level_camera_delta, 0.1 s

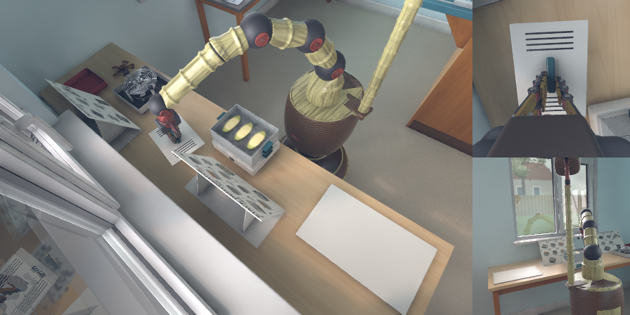R -391 939 677, -13 97 18, 79 -1 62, 17. Base. Camera 1780, -10 86 50, 99 11 0

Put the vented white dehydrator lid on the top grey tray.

R499443499500500500483 B500500500
